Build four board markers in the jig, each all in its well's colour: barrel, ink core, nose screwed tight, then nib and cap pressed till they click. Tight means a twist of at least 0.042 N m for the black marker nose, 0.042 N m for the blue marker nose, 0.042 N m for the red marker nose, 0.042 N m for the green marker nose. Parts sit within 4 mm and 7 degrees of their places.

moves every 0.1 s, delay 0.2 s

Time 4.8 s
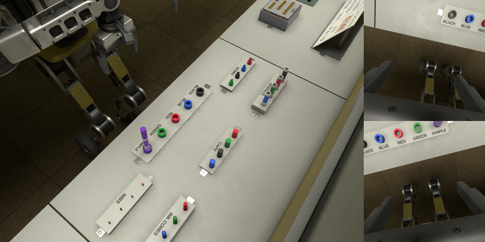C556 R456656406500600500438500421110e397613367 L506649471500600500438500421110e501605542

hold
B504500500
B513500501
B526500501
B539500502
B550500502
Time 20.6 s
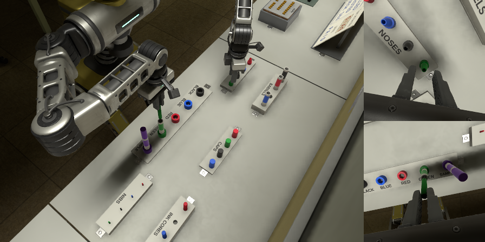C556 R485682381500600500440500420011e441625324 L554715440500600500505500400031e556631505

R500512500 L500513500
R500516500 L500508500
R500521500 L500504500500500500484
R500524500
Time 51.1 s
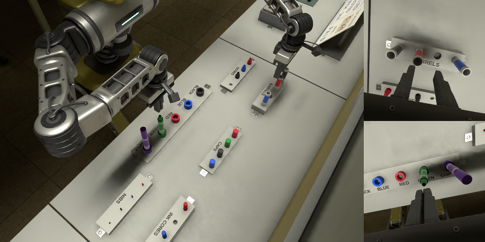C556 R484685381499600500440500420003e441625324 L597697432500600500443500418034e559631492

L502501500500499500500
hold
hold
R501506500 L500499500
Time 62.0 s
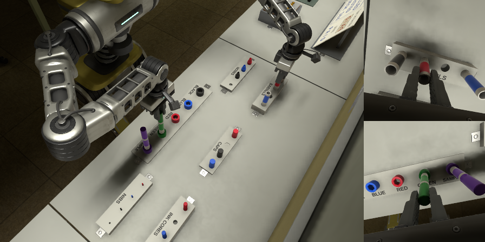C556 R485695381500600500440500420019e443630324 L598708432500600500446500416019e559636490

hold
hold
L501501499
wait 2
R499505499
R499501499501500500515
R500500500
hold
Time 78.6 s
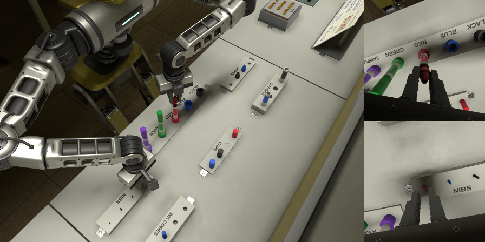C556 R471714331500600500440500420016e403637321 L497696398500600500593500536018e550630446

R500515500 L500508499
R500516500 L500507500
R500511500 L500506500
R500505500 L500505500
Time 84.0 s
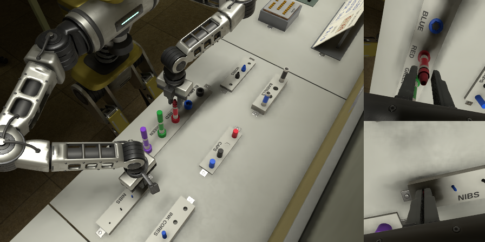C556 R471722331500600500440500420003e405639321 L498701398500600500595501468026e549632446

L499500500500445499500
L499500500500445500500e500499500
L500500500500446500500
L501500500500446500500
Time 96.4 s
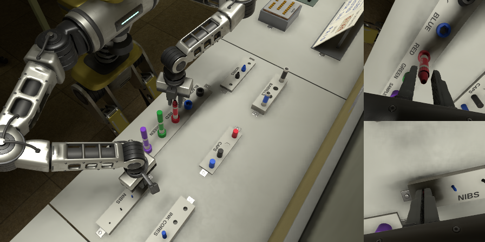C556 R471722331500600500440500420003e405639321 L497701398500600501600500492026e549631445

L500500500500447500500
L500500500500447500500
L500500500500447500500e500498500
L500500500500447500500
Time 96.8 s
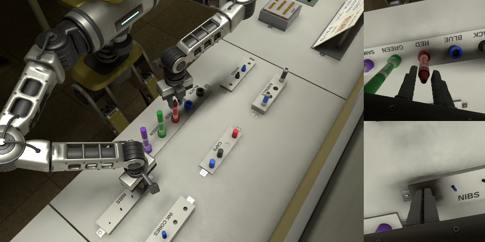C556 R471722331500600500440500420003e405639321 L497701397499600500575500567026e550632446

L500500500500447499500
L500500500500447500500
L499500500500449500500
L500500500500458500500
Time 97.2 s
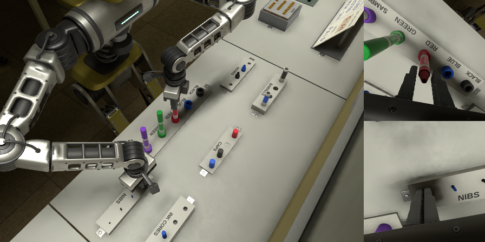C556 R471722331500600500440500420003e406638321 L497701397500600500504500600026e550633446

L500500500500470500500
L500500500500484500500
hold
hold
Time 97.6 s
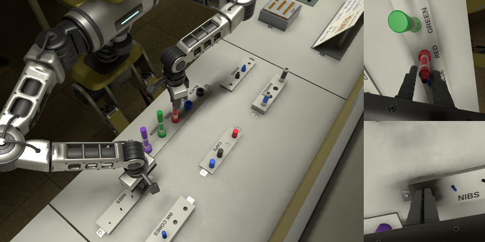C556 R471722331500600500440500420003e406638321 L497701397500600500458500591026e550633446

L500500500500514500488
L500500500500528500500
L500500500500540500500
L500500500500550500500
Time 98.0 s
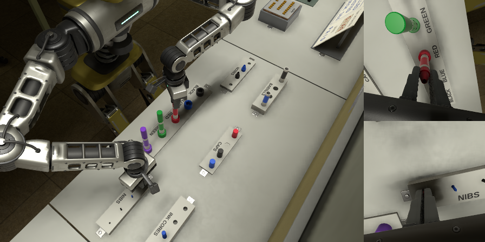C556 R471722331500600500440500420003e406638321 L497701397500600500477500597018e550633446

L500500500500554500500
L500500500500555500500
L500500500500555500500
L500500500500555500500
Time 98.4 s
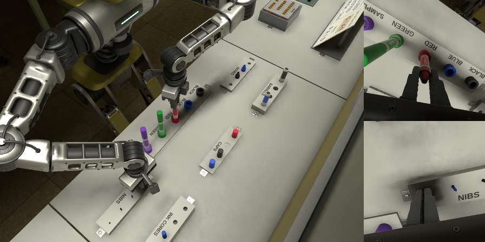C556 R471722331500600500440500420003e406638321 L497701397500600500553501585018e550633446

L501500501500555499500
L501500501500555499500e499493499
L501500500501555500500
L500500500501555499500
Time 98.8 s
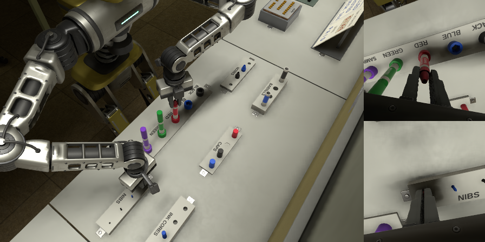C556 R471722331500600500440500420003e405638321 L497701397500600499598500518018e549632446

L500500500500555499500
L501500500500555500500
L501500500500554500500
L501500500500554499500
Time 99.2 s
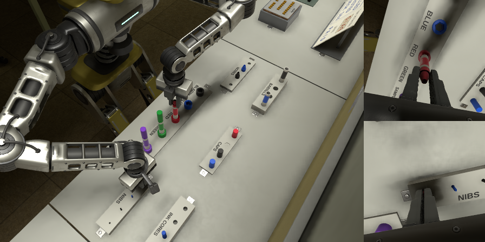C556 R471721331500600500440500420003e405639321 L497701397500600500580501439018e549631445

L501500500500555499500
L501500500500555500500e499495499
L501500500500555500500
L500500500500555499500
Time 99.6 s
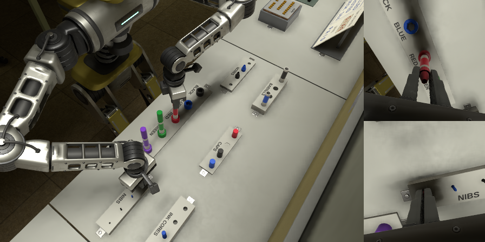C556 R471721331500600500440500420003e405638321 L497701397500600500510500400018e549630445

L500500500500555499500
L500500500500556500500
L500500501500557501500
L500500501500556500500
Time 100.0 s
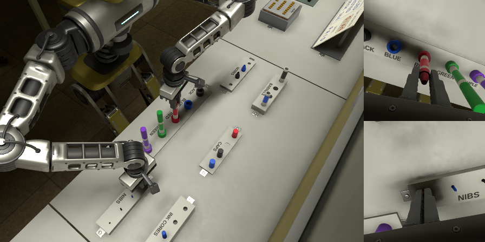C556 R471722331500600500440500420003e406638321 L498701397501600500434500425019e549630445

L500500501501556500500
L500500502501555499500
L500500502500546500500
L501500501500535500512e500495500
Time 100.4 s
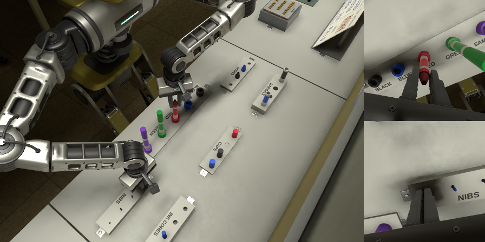C556 R471722331500600500440500420003e406638321 L497701397500600500400500498019e549630445

L501500500500520500500
hold
hold
R500499500 L500499501
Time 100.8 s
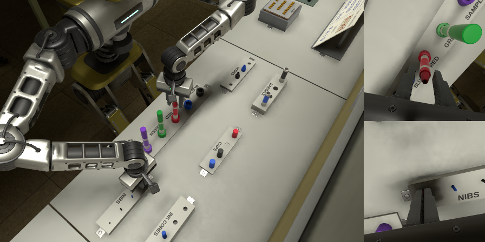C556 R471722331500600500440500420003e406638321 L497701397499600499405500530031e549629445

R500496500 L500494500
R500492500 L500488500
R500487500 L500481500
R501482501 L501476500
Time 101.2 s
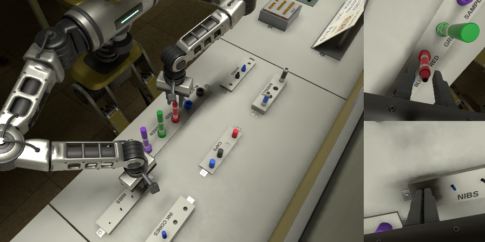C556 R471720331500600500440500420003e405637321 L497699397500600500405500530031e549627445

R505477508 L508480502501497500500
R509474518 L517488503501494500503
R516472529 L530494504500489500500
R521472537 L540498506500484500500
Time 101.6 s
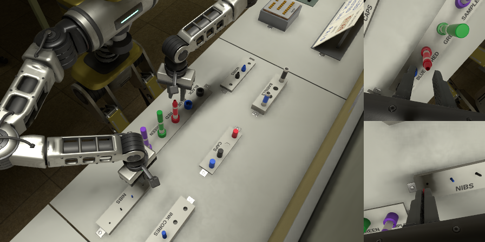C556 R473710335500600500440500420003e405635321 L501691398500600500403500526034e551623449

R524473541 L545501507500482500500
R524475543 L547503507500481499500
R523477544e543489501 L548503507500481499500
R523479545e547487505 L548504507500482500500
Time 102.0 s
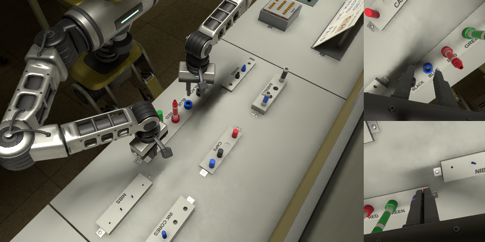C556 R483698353500600500440500420003e420632319 L520690401500600500400500500034e556624463

R523481546e548489508 L548504507500482500500
R521482547e548489512 L548504507500482500500
R519483548e548489516 L547504507500482499500
R517486549e546490519 L547505508500482499500
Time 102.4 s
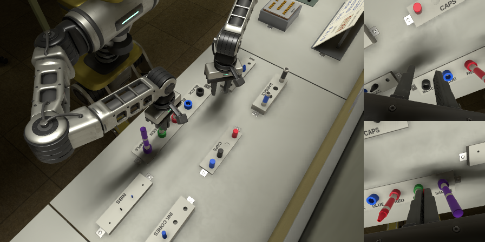C556 R492689373500600500440500420003e441626323 L541692405499600500404499472034e559626474

R512490545 L548505507500482500500
R507494539 L548506507500482500500
R503498528 L546505507500482499500
R501501518 L545505507500482499500
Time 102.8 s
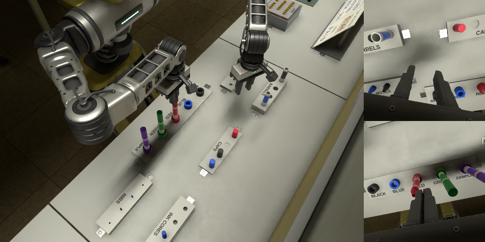C556 R497685393500600500440500420003e459623332 L562694408499600500415500447034e559628479

R500502508 L539505506500482500500
R500501502 L532506504500483500500e500502496
L522505503500487499500e500500496
L513504502500491499500
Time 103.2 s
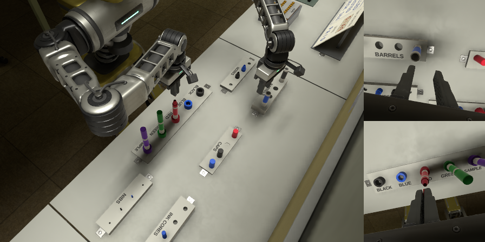C556 R497685398500600500440500420003e463623335 L579697411499600500433500426034e559630479

L506503501
hold
hold
hold
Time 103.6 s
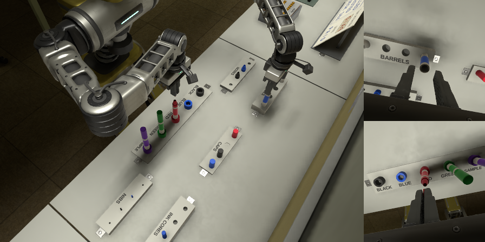C556 R497685398500600500440500420003e462623335 L583698412500600500439500421034e559630479

hold
R499506500 Le500505501
R498512499
R499512499
R500509500
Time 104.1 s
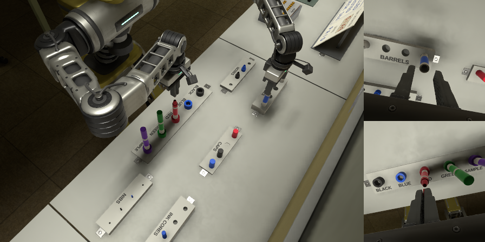C556 R497688397500600500440500420003e462625335 L583698412500600500439500421034e559631479

R500507500
R500505500
R500504500
R500503500
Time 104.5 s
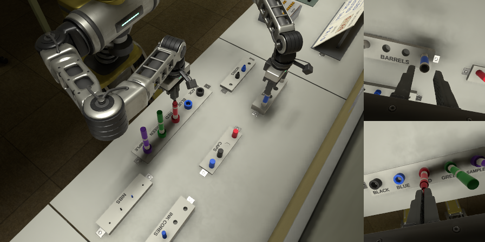C556 R497691397500600500440500420003e463627335 L583698412500600500439500421034e559631479

R500502500
hold
hold
hold
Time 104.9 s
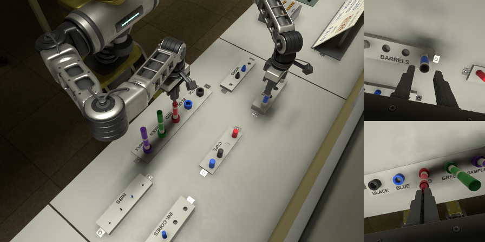C556 R497692397500600500440500420003e463627335 L583698412500600500439500421034e559631479

R500504500
R500507500
R500508500
R500507500
R500508500
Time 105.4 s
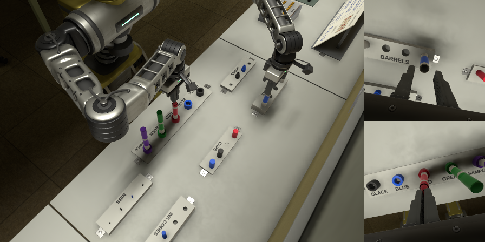C556 R497694397500600500440500420003e463628335 L583698412500600500439500421034e559631479

R500510500
hold
hold
R499505499
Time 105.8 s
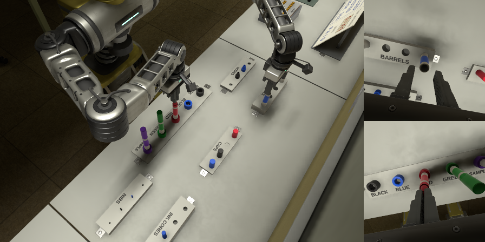C556 R497694398500600500440500420003e463629335 L583698412500600500439500421034e559631479

R499501499500500501513
R499500500
hold
hold
R500499500
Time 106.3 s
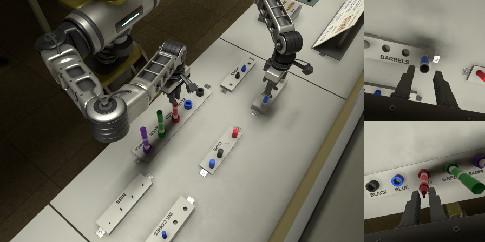C556 R497694397499600500440500420016e463629335 L583698412500600500439500421034e559631479

R501496500
R501493500
R500489500
R501486499
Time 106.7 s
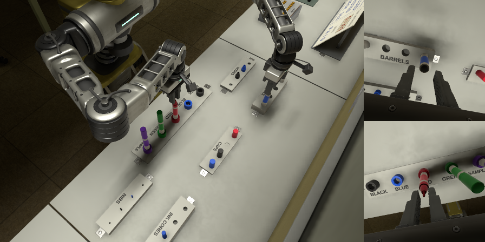C556 R497693398499600500440500420016e463628335 L583698412500600500439500421034e559631479

R508489497
R517495494500500500517
R530504490
R540512486
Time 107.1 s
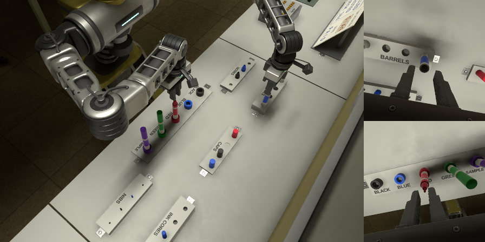C556 R499688397500600500440500420016e463626335 L583698412500600500439500421034e559631479

R545518484
R547520484500500499500
R547522484
R547522483
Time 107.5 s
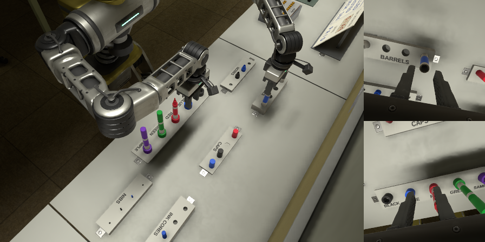C556 R517694391499600500440499420033e469631340 L583698412500600500439500421034e559631479

R548522483
R547522484
R541521486
R534518489
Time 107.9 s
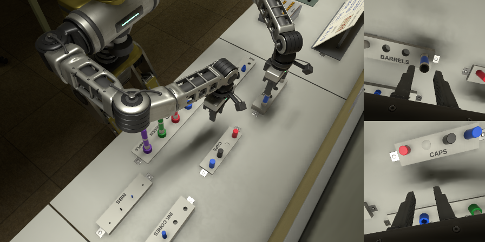C556 R538703384499600500440500420033e478638349 L583698412500600500439500421034e559631479

R524514492
R515511495
R507506497
hold
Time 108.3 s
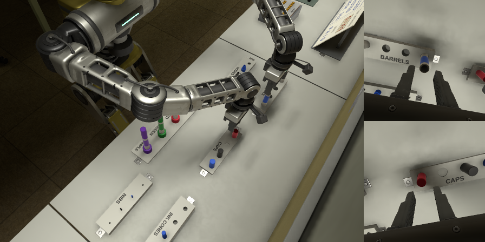C556 R551711380499600500440500420033e484643359 L583698412500600500439500421034e559631479

hold
R501506500
R501512500
R500515500
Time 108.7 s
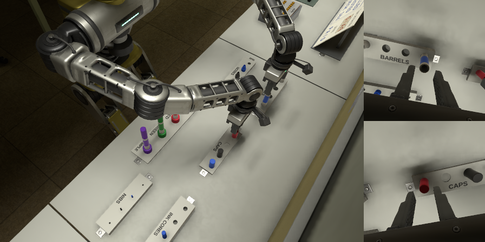C556 R552712379500600500440500420033e484644359 L583698412500600500439500421034e559631479

R500515500
R500514501
R500512500
R500508500
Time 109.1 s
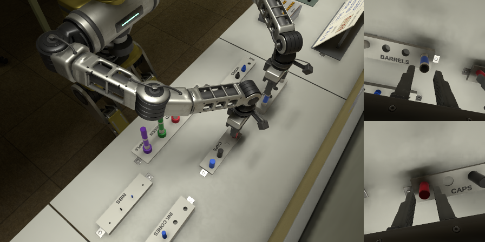C556 R552718379500600500440500420033e484647361 L583698412500600500439500421034e559631479

R500504500
hold
R500501500
R500500500500500500479
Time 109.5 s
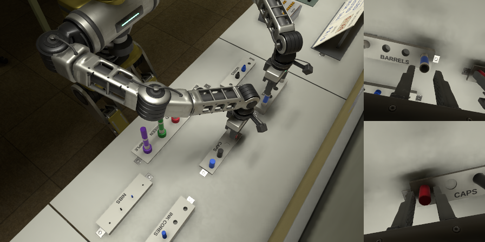C556 R552721380500600500440500420033e484649362 L583698412500600500439500421034e559631479

R500500500
hold
hold
hold
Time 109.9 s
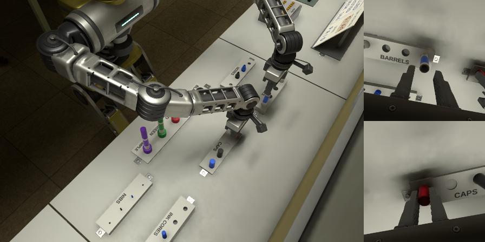C556 R552721380500600500440500420019e484649362 L583698412500600500439500421034e559631479

R500500500500500500493
R500500500500500500504
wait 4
R500493500
R499484500
R492476503
R482471506
R471467510
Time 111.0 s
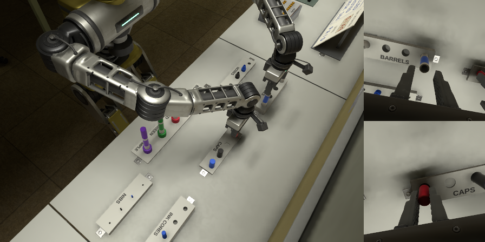C556 R551717380500600500440500420019e483645358 L583698412500600500439500421034e559631479

R463466513
R458468515e480475474 Le500501500
R456470515
R454472516
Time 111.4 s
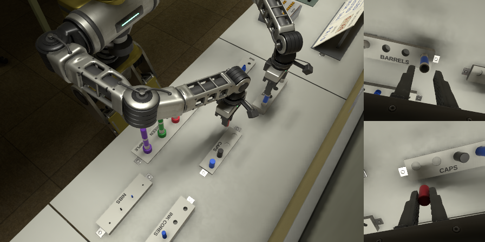C556 R538702384501600500440500420019e475635346 L583698412500600500439500421034e559631479

R454474516
R453476516
R453479516
R456483516
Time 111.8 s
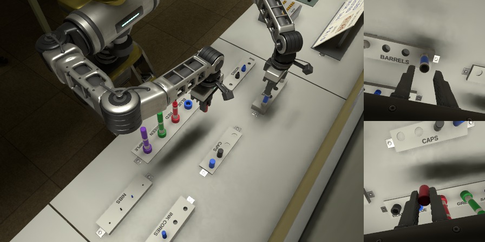C556 R518690391501600500440500420019e467627338 L583698412500600500439500421034e559632479

R462488514
R473495510
R483501506
R492502503
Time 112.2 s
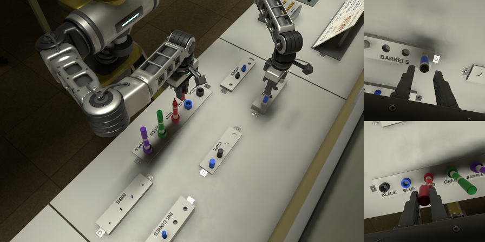C556 R500684397501600500440500420019e462623335 L583698412500600500439500421034e559632479

hold
hold
hold
R501504500 L500506500
